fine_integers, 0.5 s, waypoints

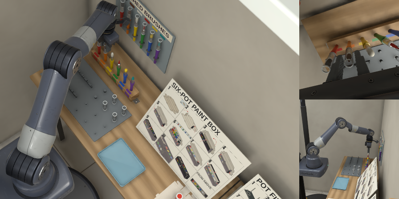R 593 263 158, 0 1 -100, -3 -100 -1, 27. Base. Camera 8 -443 1509, 37 27 -89, 74 -66 11
59282,26336,15781,-31346,441,14,2669,0,0,0

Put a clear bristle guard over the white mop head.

58393,26316,15904,-31343,436,10,3030,2,-2,1
